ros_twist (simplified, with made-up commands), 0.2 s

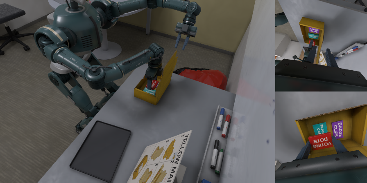R 516 -25 842, 0 0 -100, -3 100 0, 69. L 575 186 975, 0 -62 -79, 100 -1 0, 32. Base. Camera 773 -712 1531, -31 62 -72, 88 47 3

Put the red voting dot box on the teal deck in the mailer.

right_twist: {linear: {x: -0.001, y: 0.013, z: -0.003}, angular: {x: -0.01, y: 0.01, z: -0.03}}
right_gripper: {position: 0.067}
left_twist: {linear: {x: 0.000, y: 0.000, z: 0.000}, angular: {x: 0.00, y: 0.00, z: 0.00}}
left_gripper: {position: 0.032}
cmd_vel: {linear: {x: 0.000, y: 0.000}, angular: {z: 0.00}}
